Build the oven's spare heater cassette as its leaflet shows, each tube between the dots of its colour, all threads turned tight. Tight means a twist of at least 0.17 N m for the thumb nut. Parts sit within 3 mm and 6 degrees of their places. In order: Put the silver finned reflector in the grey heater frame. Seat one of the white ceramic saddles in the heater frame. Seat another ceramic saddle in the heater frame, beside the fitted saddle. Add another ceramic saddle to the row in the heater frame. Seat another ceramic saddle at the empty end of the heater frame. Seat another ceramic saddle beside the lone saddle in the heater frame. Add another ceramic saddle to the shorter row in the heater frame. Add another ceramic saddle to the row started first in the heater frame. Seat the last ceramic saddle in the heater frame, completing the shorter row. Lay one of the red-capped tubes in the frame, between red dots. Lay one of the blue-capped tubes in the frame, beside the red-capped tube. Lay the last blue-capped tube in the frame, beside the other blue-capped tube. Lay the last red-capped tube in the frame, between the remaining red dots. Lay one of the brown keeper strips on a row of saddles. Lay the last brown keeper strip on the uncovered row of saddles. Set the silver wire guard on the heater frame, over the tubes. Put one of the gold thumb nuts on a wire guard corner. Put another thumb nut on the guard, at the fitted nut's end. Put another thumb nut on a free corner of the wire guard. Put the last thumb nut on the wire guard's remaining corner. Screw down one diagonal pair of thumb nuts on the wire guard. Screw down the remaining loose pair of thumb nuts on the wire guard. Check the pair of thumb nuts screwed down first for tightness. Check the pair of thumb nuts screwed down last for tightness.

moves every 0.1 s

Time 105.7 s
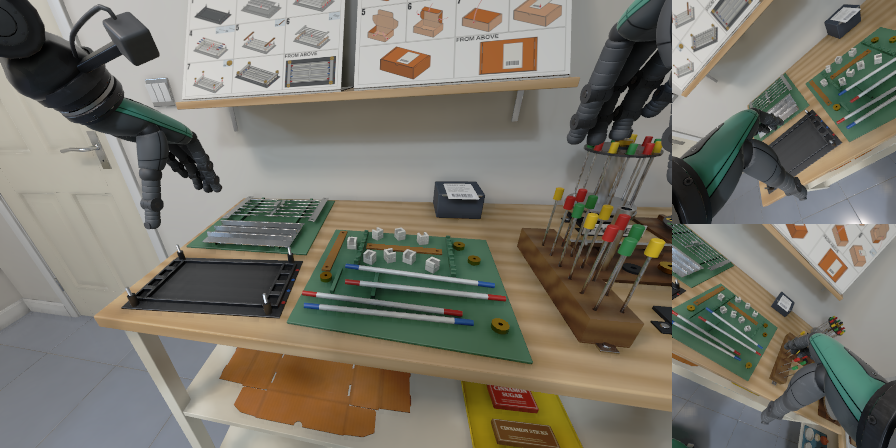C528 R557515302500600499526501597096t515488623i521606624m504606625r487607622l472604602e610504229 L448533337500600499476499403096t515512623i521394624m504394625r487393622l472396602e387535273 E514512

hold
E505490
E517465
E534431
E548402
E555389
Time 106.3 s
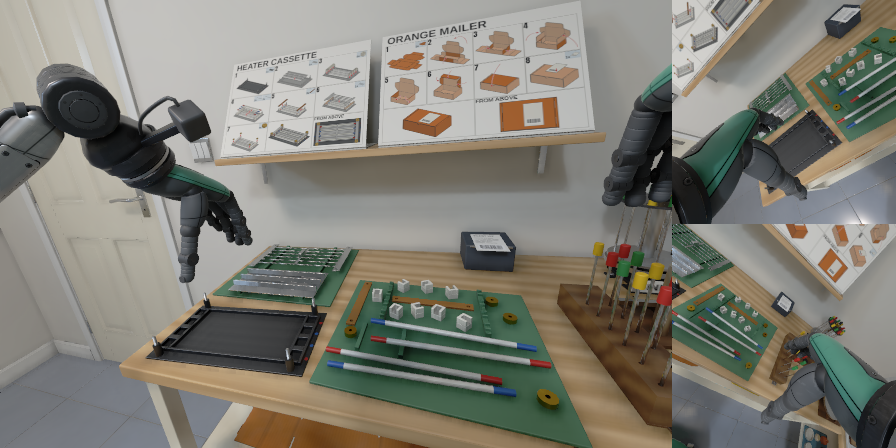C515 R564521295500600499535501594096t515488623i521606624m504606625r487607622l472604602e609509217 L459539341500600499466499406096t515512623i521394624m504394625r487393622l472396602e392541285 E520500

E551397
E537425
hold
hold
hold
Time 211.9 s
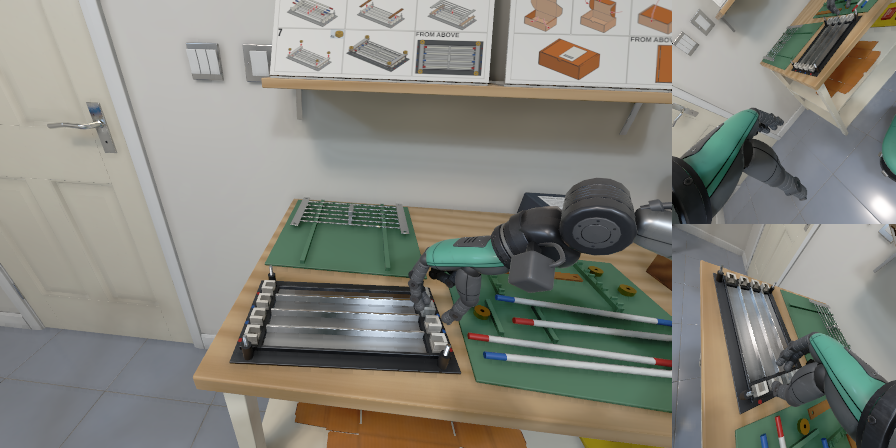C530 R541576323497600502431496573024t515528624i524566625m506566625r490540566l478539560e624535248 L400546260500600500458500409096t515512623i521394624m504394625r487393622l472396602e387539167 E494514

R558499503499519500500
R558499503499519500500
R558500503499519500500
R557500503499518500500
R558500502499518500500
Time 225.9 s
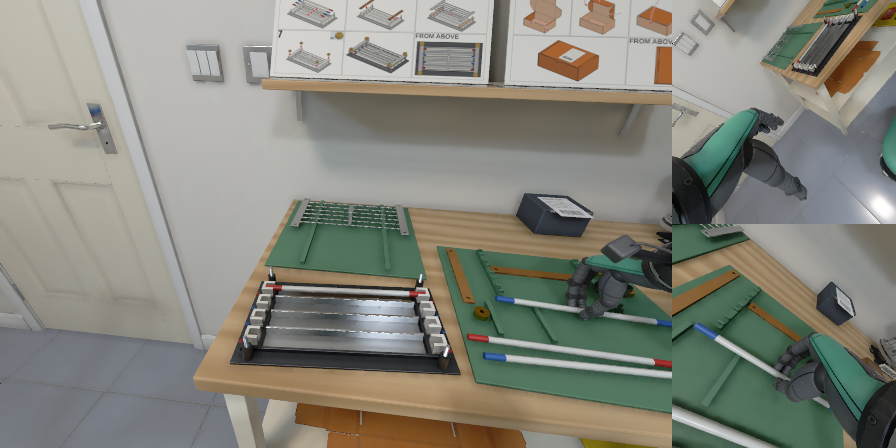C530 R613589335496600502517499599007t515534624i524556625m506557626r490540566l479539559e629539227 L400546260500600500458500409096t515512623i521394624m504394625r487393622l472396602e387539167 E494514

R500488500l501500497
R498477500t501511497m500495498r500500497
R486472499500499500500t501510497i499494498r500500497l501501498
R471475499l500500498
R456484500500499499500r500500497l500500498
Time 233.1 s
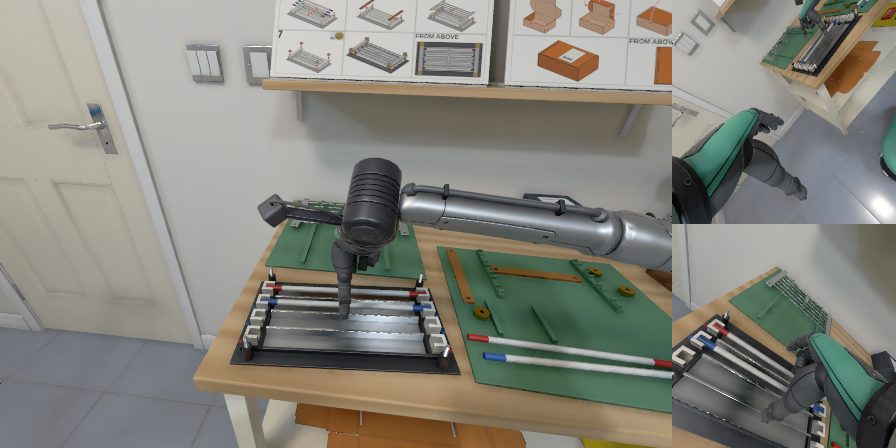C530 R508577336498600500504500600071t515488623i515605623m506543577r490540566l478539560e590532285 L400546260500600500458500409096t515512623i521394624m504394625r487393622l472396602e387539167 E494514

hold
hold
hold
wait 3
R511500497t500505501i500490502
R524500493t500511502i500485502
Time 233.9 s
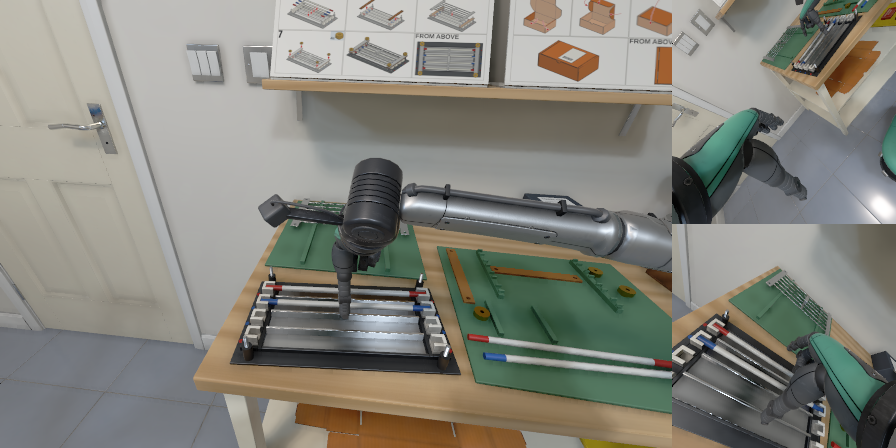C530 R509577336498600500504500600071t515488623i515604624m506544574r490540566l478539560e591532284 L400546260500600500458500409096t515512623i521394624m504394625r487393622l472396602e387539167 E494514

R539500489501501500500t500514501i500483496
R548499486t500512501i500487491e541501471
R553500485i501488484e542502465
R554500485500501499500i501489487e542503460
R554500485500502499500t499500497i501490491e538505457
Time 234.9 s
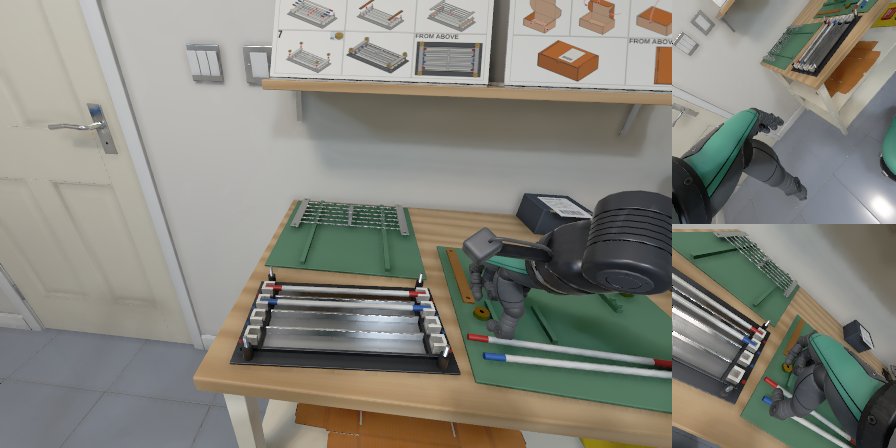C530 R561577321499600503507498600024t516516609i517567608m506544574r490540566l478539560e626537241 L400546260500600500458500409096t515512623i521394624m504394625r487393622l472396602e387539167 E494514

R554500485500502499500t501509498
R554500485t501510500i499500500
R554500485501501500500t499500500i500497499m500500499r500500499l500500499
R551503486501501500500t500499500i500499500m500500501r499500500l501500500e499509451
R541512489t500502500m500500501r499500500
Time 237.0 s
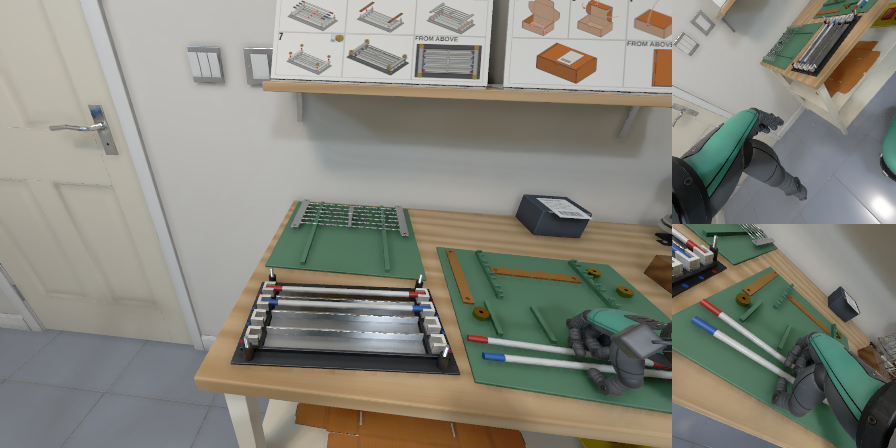C530 R596593311501600506512494599007t517530606i518561605m506543574r490540566l479539560e629541207 L400547261500600500458500409096t515512623i521394624m504394625r487393622l472396602e387539168 E494514

hold
Rt500504500i499499503
Rt500503500i499499503
Ri500499503
Rt500502500i500499503
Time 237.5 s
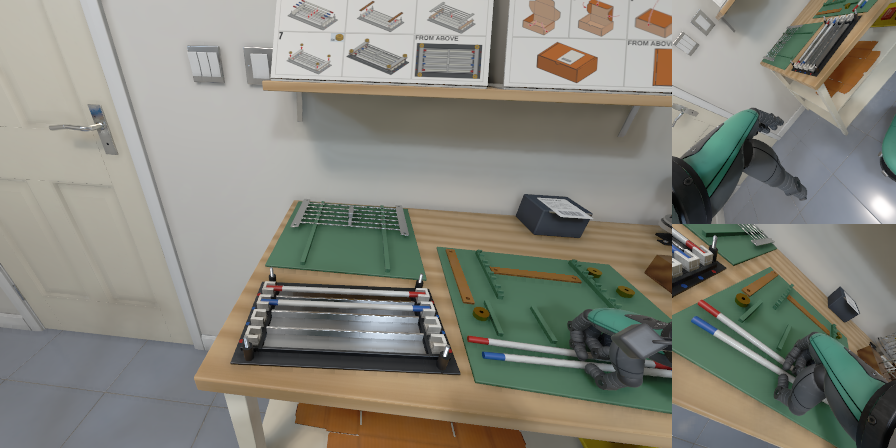C530 R596593311501600506512494599000t517536606i519556605m506543574r490540566l479539560e628541207 L400547261500600500458500409096t515512623i521394624m504394625r487393622l472396602e387539168 E494514

Rt500503500i500499503
Rt500503500i500499503
Rt500500499i499502502
Rt501503497i500500501m500500498r500501498l500500498
Rm500500497r500500497
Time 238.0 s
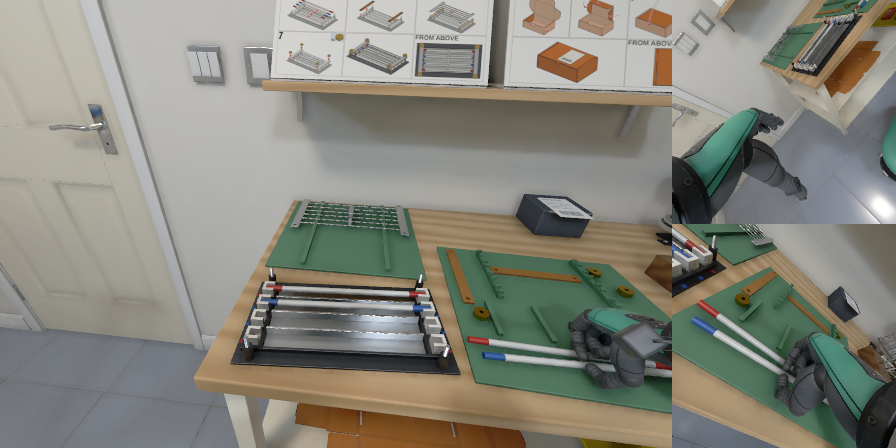C530 R596593311501600506512494599000t517536606i519555605m506543573r490540565l478539559e628541207 L400547261500600500458500409096t515512623i521394624m504394625r487393622l472396602e387539168 E494514

Rt501504498m500500497l501500497
R500502499m500500497r500500497
R500498499m500500497r500500497l501501498
R500488500i500499501m500500497l500501498
R498478501t500503499i500498500r500501498
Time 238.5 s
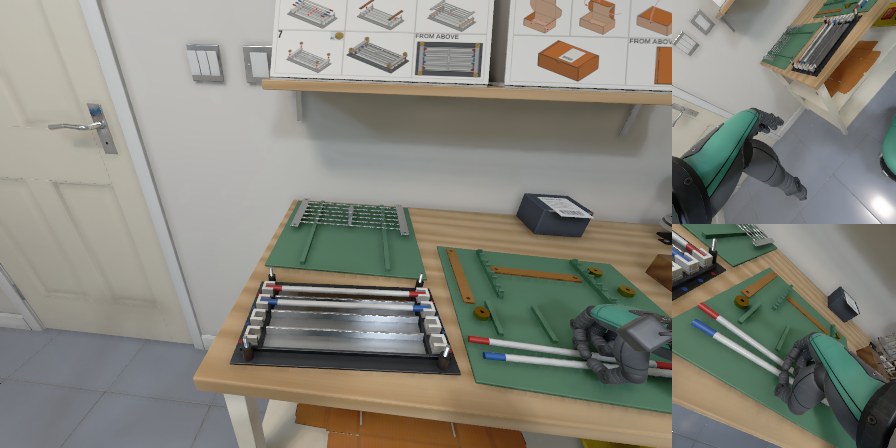C530 R596590310500600505512495599000t518539605i519555606m506544568r490540561l479540555e628540206 L400546260500600500458500409096t515512623i521394624m504394625r487393622l472396602e387539167 E494514

R487473502t500502499m500500498l500501498e502503509
R473474504501499499500t500503499i500498499m500501498r500501498
R460483508t499502502i500498502m500500507r500499506l500499505
R451494510501499499500t499502502i500498502m500500507
R447500510t499502502i500498502
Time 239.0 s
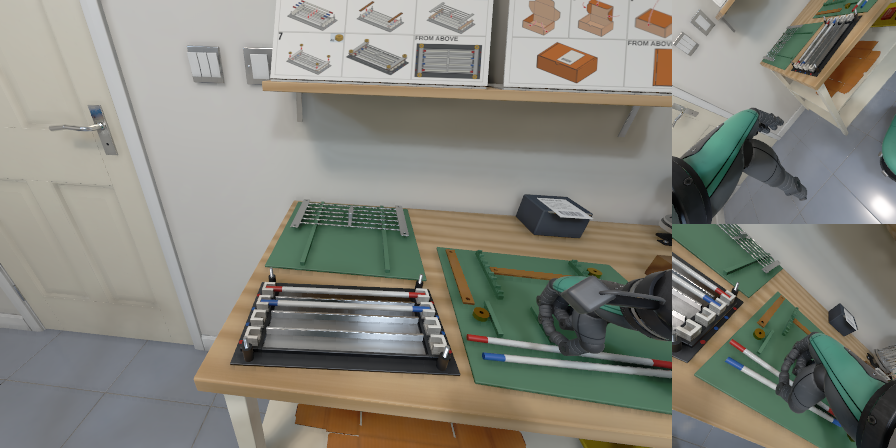C530 R578582314502600506511494599000t517541607i519553608m506543573r490540565l479539559e630540219 L400547261500600500458500409096t515512623i521394624m504394625r487393622l472396602e387539168 E494514

R446501510501499499500t500501499i500498499r500500501
R455500508t501503498i501497498m500500498r500501498l500500498
R475500504501499500500m500500497r500500497
Rm500500497r500500497l501500497
Rm500500497r500500497l501501498
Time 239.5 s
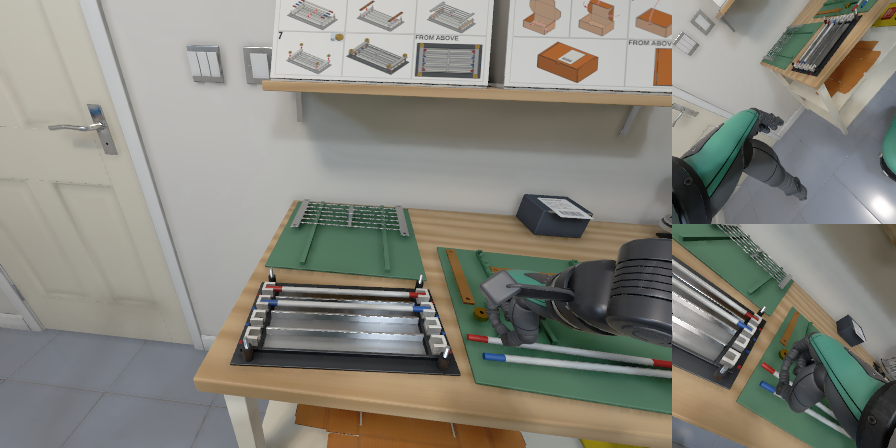C530 R563582317502600507510492599000t518541606i520552608m506544571r491540563l479539557e628538237 L400547261500600500458500409096t515512623i521394624m504394625r487393622l472396602e387539167 E494514

Rl500501498
Rm500500498r499501498
R500498500l500500499
R500489500
R500478500
R500467500t500502499i500498499
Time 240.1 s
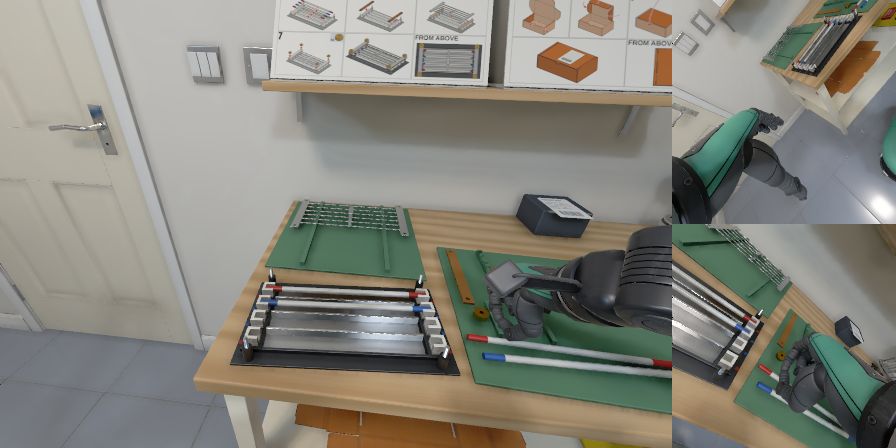C530 R563578317502600508510492599000t518541606i520552608m507544569r490541561l478540555e628538237 L400547261500600500458500409096t515512623i521394624m504394625r487393622l472396602e387539168 E494514

R500461500
R500465500
R500475499
R500487500
hold
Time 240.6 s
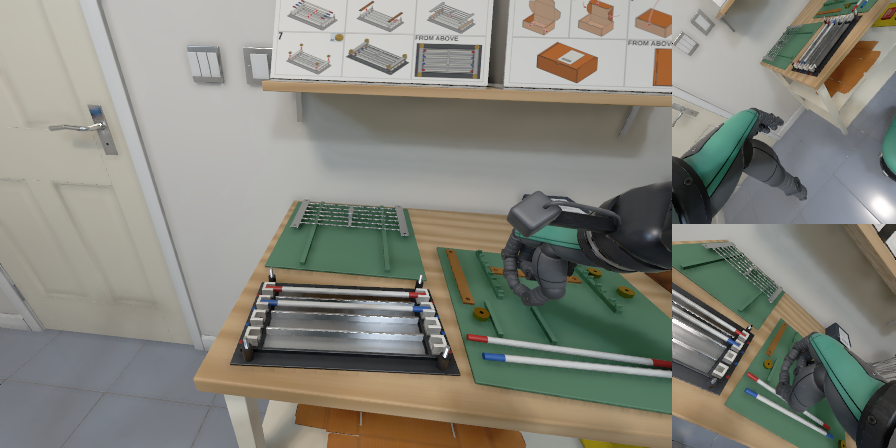C530 R563563317502600508510492599000t518541606i519552608m507544569r490541561l478540555e627536239 L400547261500600500458500409096t515512623i521394624m504394625r487393622l472396602e387539168 E494514

R500500500
hold
Rt500501499i500499499
R497498500
R489495501499499501500
R480490503498499503500e493490519
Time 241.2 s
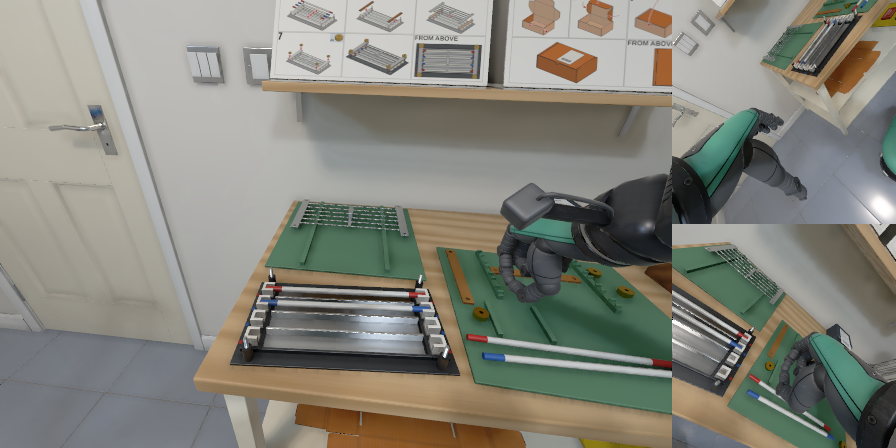C530 R560562318501600507509493599000t517541606i519553607m507544569r490541561l478540555e627535241 L400547261500600500458500409096t515512623i521394624m504394625r487393622l472396602e387539168 E494514

R472485503497499503500e490483524 Le500500500
R469480502497499502500e486476526
R469479499496500501500e484473526
R473477499497501500500t500502499e483469521
R479480497498502498500e484469515
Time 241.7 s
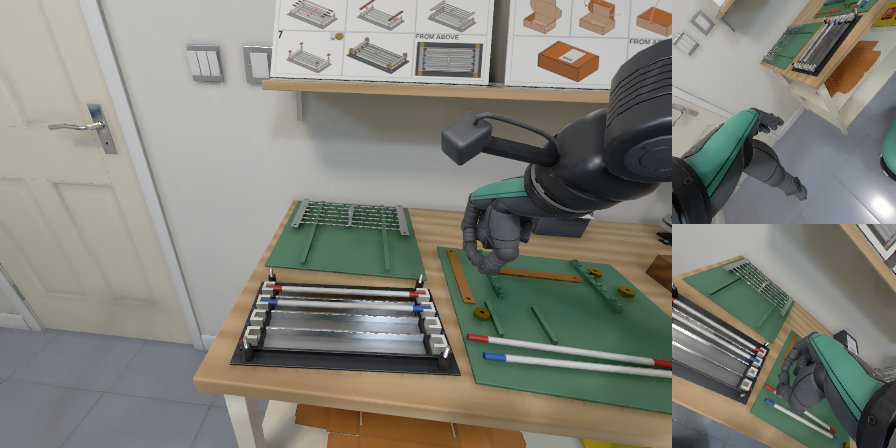C530 R545552318498600501509499600000t517541606i519553607m507544569r490541561l478540555e620523253 L400547261500600500458500409096t515512623i521394624m504394625r487393622l472396602e387539167 E494514

R486484497499502498500i500498499e487475509
R492490498499501498500e491485506
R496495500e497493502
R499499500500500500500
hold
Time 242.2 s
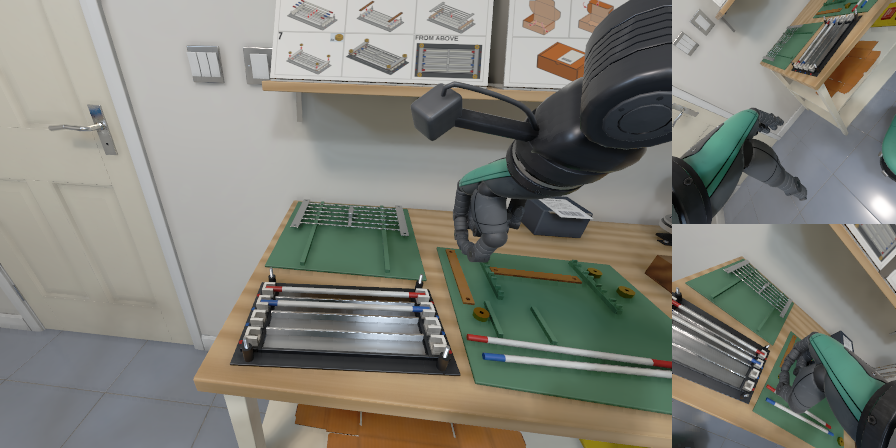C530 R542548317500600500510500599000t517541606i519553607m507544568r490541561l478540555e616515256 L400547261500600500458500409096t515512623i521394624m504394625r487393622l472396602e387539167 E494514

hold
R509504499
R519510498
R532517496t500500499i500500499m500500501r500500501l500500501
R540521496501500500500t500498500i500503500m500500502r500500502l500500502
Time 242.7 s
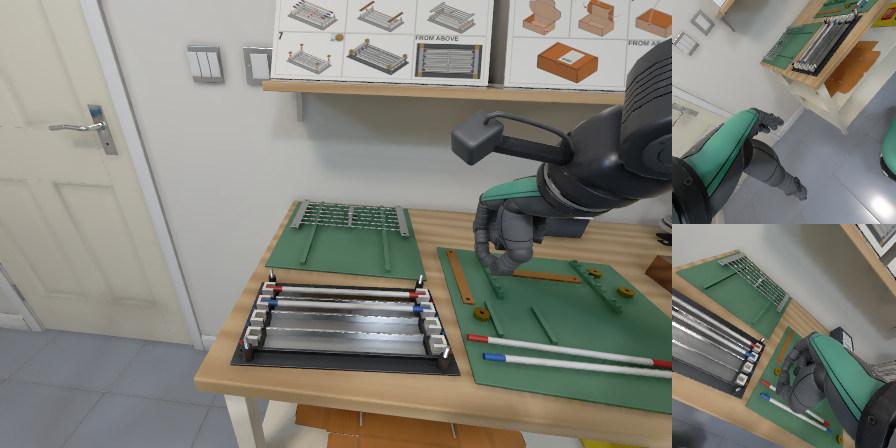C530 R552553316500600500510500599000t517541606i519553607m507544569r490541561l478540555e621521251 L400547261500600500458500409096t515512623i521394624m504394625r487393622l472396602e387539167 E494514

R545523495t500494500i499507500m500501504r500498503l500500503
R545524495501500500500t500496501i499505501r500499503l500500502
R545524495t500494501i499506501m500500502r500500502l500500502
R545524495501500500500m500500502r500500502
R545524495t500495500i499505500r500501502
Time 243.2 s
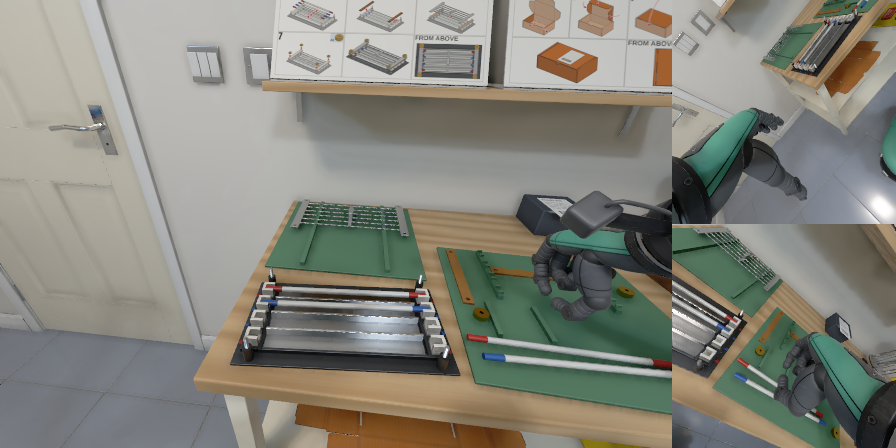C530 R575566313500600502510498599004t517534607i518561608m507544573r490540565l478540559e629539230 L400547261500600500458500409096t515512623i521394624m504394625r487393622l472396602e387539168 E494514

R545525495501500500500t500497500m500500501l501499501e501531458
R544525495t500496500i499504500m500499501e498530462
R541526496501500500500
R531530497
R519530498501500500500
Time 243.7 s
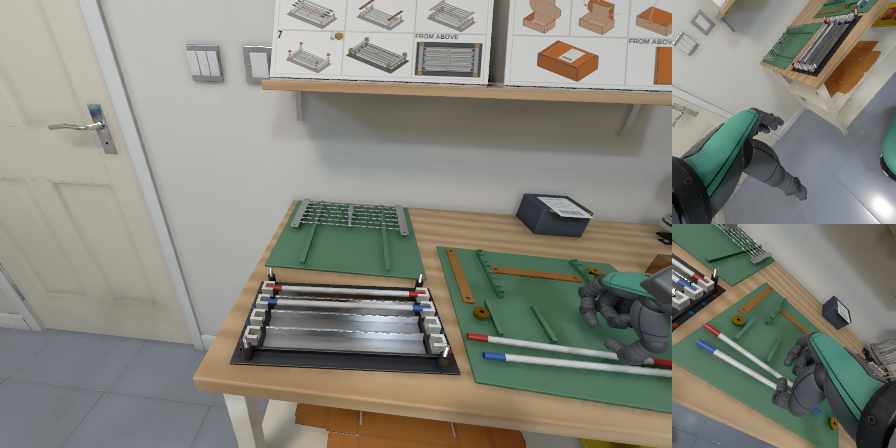C530 R595580311500600503510497599010t517529606i517565608m507543574r490540566l479539560e628551211 L400546260500600500458500409096t515512623i521394624m504394625r487393622l472396602e387539168 E494514

R508528499
R503523500i500499500
R500514500
hold
hold
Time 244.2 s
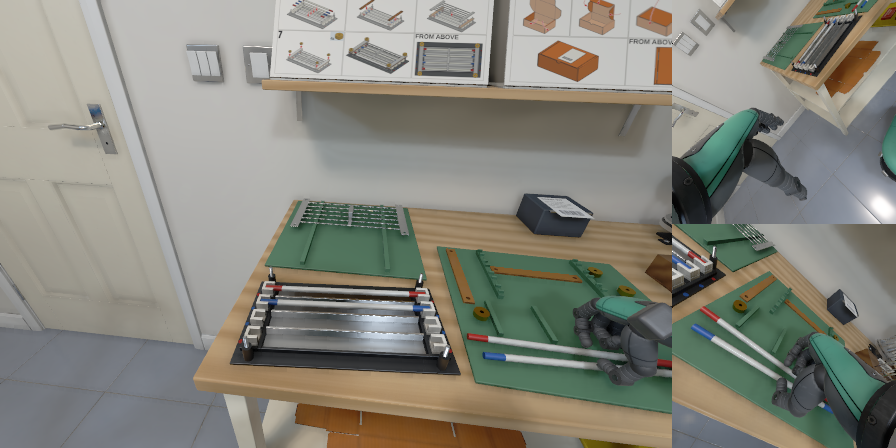C530 R596588311500600504510496599010t517529607i517565608m507543574r490540566l479539560e627552207 L400546261500600500458500409096t515512623i521394624m504394625r487393622l472396602e387539168 E494514

hold
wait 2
R499505501501501500500e499505499
R499511501
R499516501
R500517500
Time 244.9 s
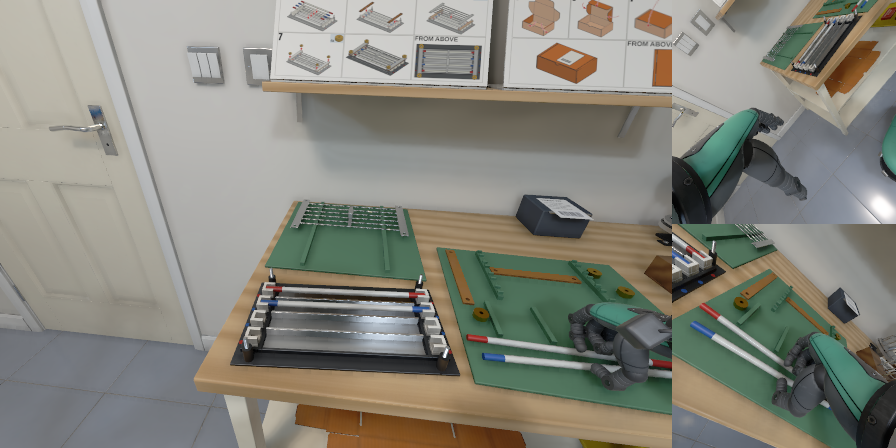C530 R596592311500600505511495599010t517529607i517565608m507543574r490540566l479539560e627554207 L400547261500600500458500409096t515512623i521394624m504394625r487393622l472396602e387539168 E494514

R500511500
Rt500503500i500499502
Rt500505500i500497502
hold
Rt501504500i500498503
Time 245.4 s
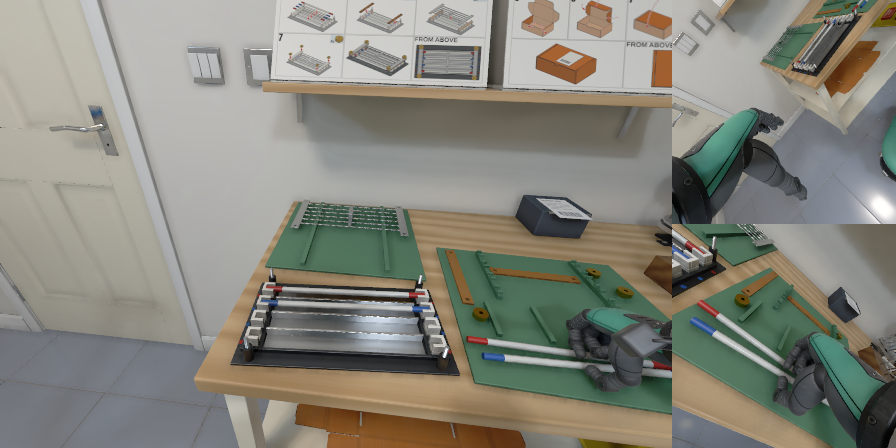C530 R596594312500600506511494599003t517533607i519558605m507543574r490540566l479539560e627554206 L400547261500600500458500409096t515512623i521394624m504394625r487393622l472396602e387539168 E494514

Ri500499503
Rt500502500i500499503
Rt500503500i500499503
Rt500503499i500499503
Rt500501498i499502502r500500499
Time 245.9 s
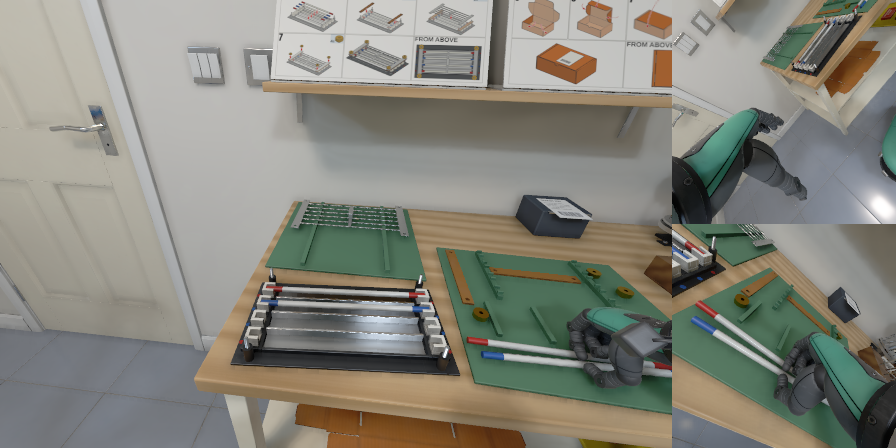C530 R596594312500600506512494599000t518535607i519554605m507543574r490540566l479539560e627554207 L400547261500600500458500409096t515512623i521394624m504394625r487393622l472396602e387539168 E494514

Rt500503497i499501501m500500498r500500497l500500498
Rm500500497
R500502499t500504498i500499501m500500497r500500497l501500497
R500497499m500500497r500500497
R500488500m500500497l501500498
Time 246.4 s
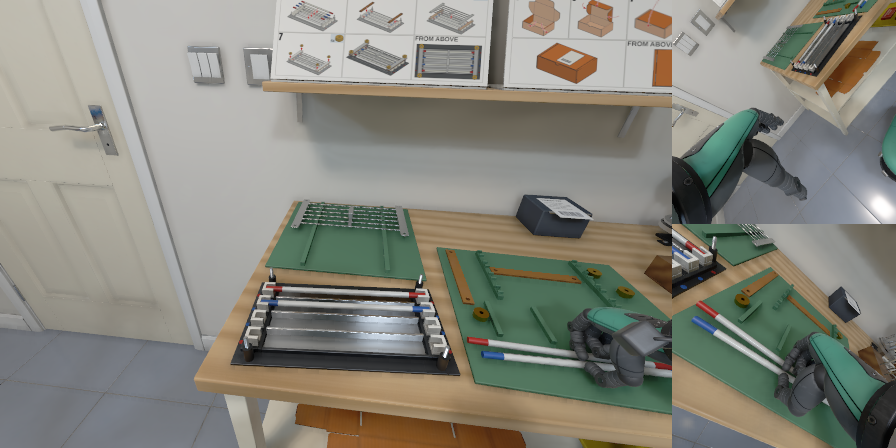C530 R596593311500600505512495599000t518537605i519554606m507543571r490540563l479539557e627553206 L400547261500600500458500409096t515512623i521394624m504394625r487393622l472396602e387539168 E494514

R497478501m500500497r500501498l500501498
R486472502500500499500t500503499i500498500m500500497r500501498
R473474504501499499500t500500502i500501502m499500505r500500505l500500504e504492523
R460484507501499499500t500502502i500498502l500499505e505487532
R452494509501499499500t500503502
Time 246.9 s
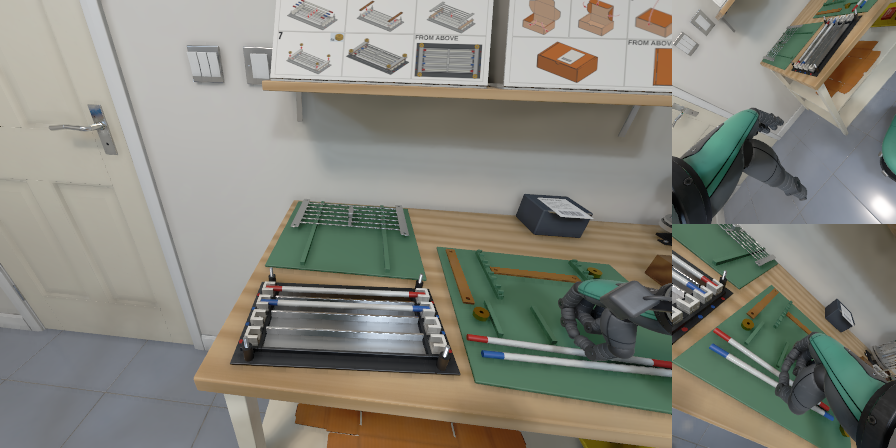C530 R586582313501600506511494599000t518539606i519553607m506543572r490540565l479539558e629549215 L400546261500600500458500409096t515512623i521394624m504394625r487393622l472396602e387539168 E494514

R447499510t500504500
R462500506t500502499i500498499r500500499l501500500
R483500502t500502498i500497498m500500498r500500497l500500498
R498500500m500500497
Rr500500497l500500497
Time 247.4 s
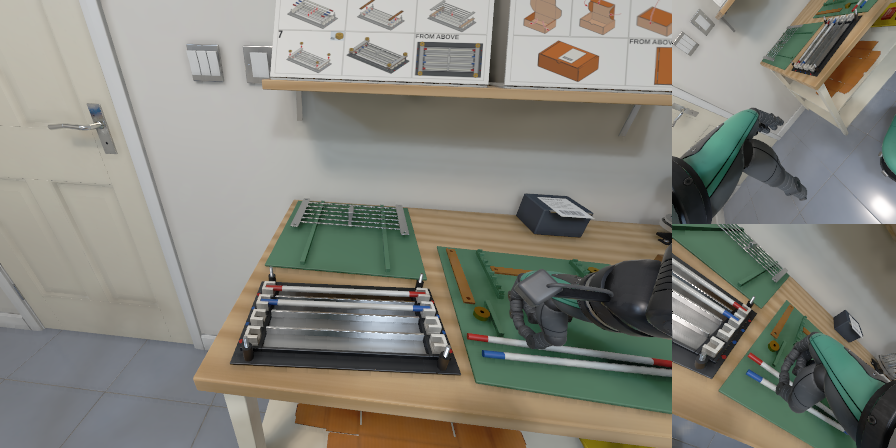C530 R571581316501600506510493599000t517541606i519552608m506543572r490540564l478539558e629541229 L400546260500600500458500409096t515512623i521394624m504394625r487393622l472396602e387539168 E494514

Rm500500497r500500497
Rr500501498l501501498
R500498500m500501498r500501498l500501498
R502491499
R508484498
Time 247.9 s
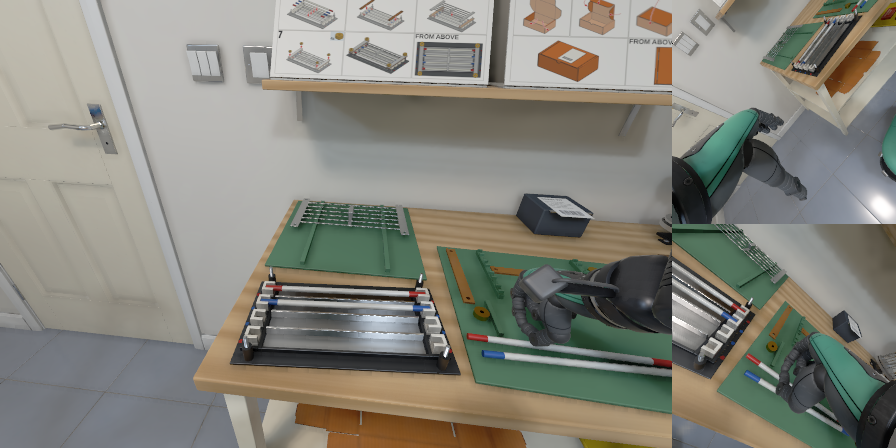C530 R571579316501600507510493599000t517541606i519552608m506544569r490541561l478540555e629541228 L400546260500600500458500409096t515512623i521394624m504394625r487393622l472396602e387539167 E494514

R523487496t500500499i500500499m500500501r500500501l501500501
R539494494499501501500t500499500i500502500m500500502r500499503l501499503
R548500493t500492502i499509500m500501503r500499505l500499504
R547503493499501501500t500497500i499504500m500500502l500499503e496520467
R536513494t500493500i499508500m500500502e495517474
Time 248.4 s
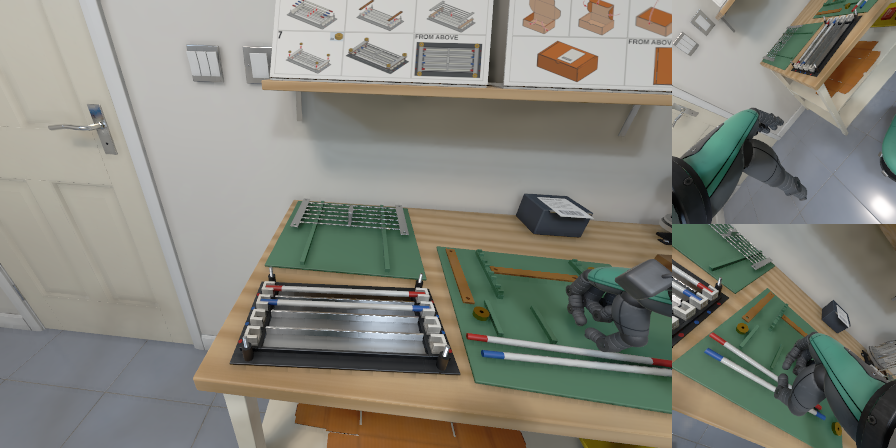C530 R592578312500600506511495599000t517536607i518558608m506544572r490540565l479539559e629549214 L400546261500600500458500409096t515512623i521394624m504394625r487393622l472396602e386539168 E494514

R523523496499500500500t500494499i499506500m500500502l500500501e496513480
R511526498499500500500i499506500m500500502
R504522500t500496500
R500513500m500499501
hold
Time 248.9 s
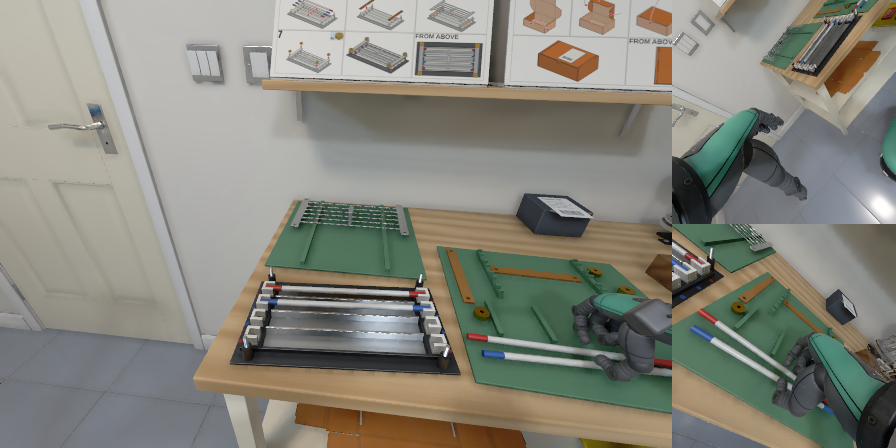C530 R596588311500600504511496599010t517530606i518564608m506544574r490540566l478539559e627552208 L400546260500600500458500409096t515512623i521394624m504394625r487393622l472396602e387539167 E494514

hold
R500500500
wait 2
R499506500
R499512500
R500516499
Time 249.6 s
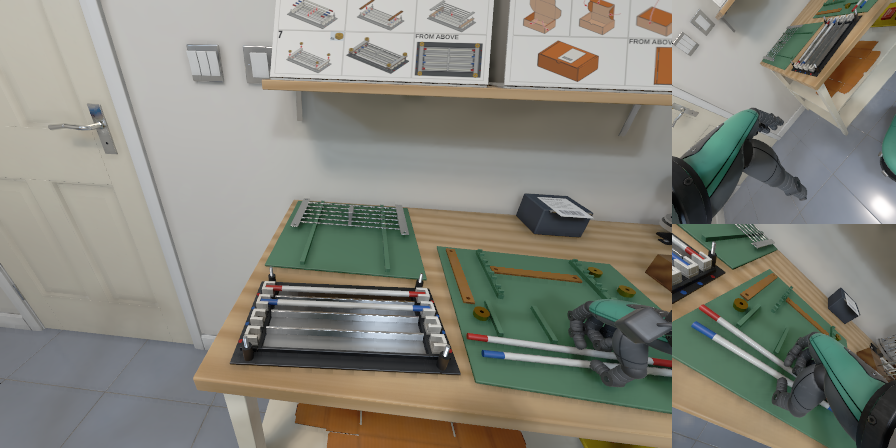C530 R596591311500600504511496599010t517529606i518564608m506543574r490540566l478539559e627552208 L400546260500600500458500409096t515512623i521394624m504394625r487393622l472396602e387539168 E494514

R501516500
R500511500
Rt501503500i500499502
R500508499t500505500i500498503
hold
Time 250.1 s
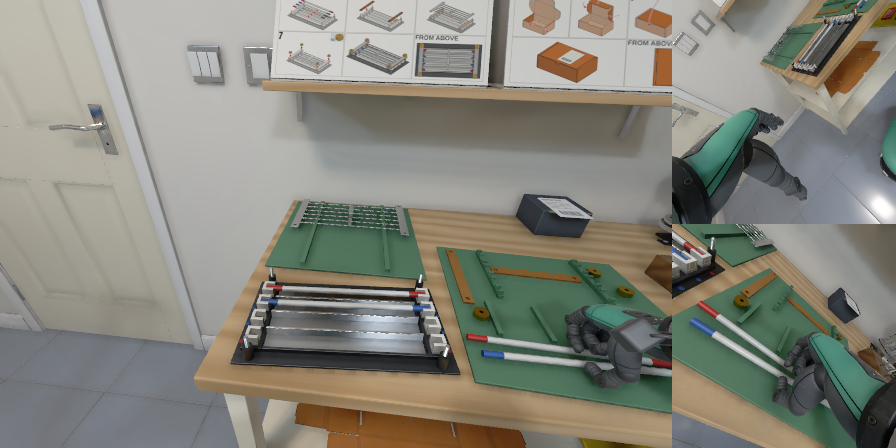C530 R596593312500600506512494599005t518532606i518562605m506543574r490540566l478539559e627552207 L400547261500600500458500409096t515512623i521394624m504394625r487393622l472396602e387539168 E494514

Ri500498503
Rt500502500i500499503
Rt500502500i499499504
Rt500502500i499500504
Rt500503500
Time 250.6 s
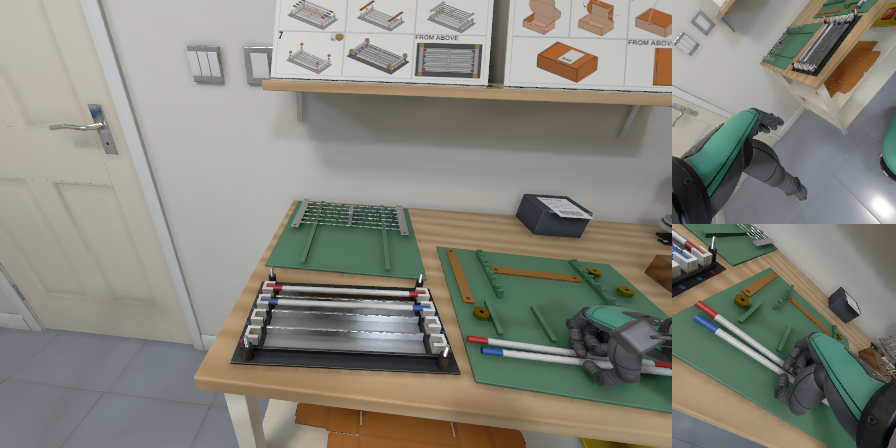C530 R596593312500600506511494599000t517536606i519555604m506543574r490540566l478539559e627552207 L400547261500600500458500409096t515512623i521394624m504394625r487393622l472396602e387539168 E494514

Rt500503500i499500504
Rt500498500i499500504
Ri499500504
Rt500499499i499500504
Ri499500504
